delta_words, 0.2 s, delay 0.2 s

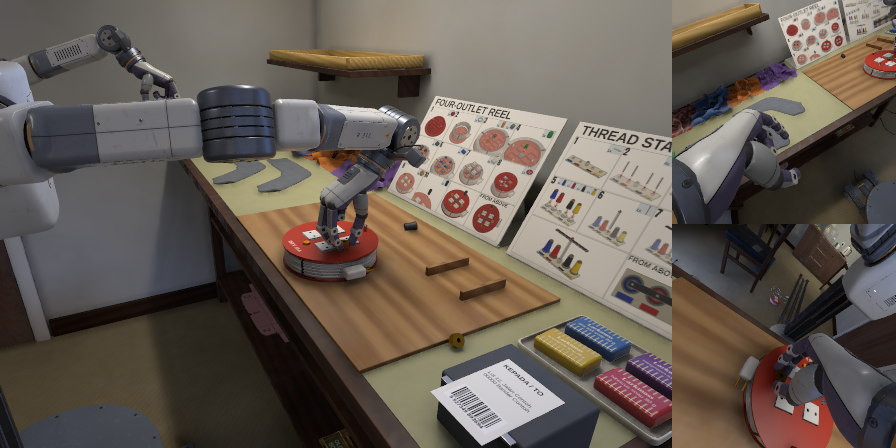R 17 353 750, 0 100 0, -91 0 -41, 14, tips 15 32 124, 24 61 126, 6 61 125, -10 40 64, -21 39 57. L -480 195 1263, 10 93 -36, -95 -2 -32, 27, tips 15 -14 124, 21 -77 125, 6 -34 76, -9 -32 67, -20 -34 61. Base. Camera 1225, 0 39 92, 100 0 0

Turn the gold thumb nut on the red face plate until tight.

R near 1 cw 44 close 14t502512496i499493498m500494498r500500496l501500497 L right 0 close 1t500500500i500500500m500500500r500500501l501500501
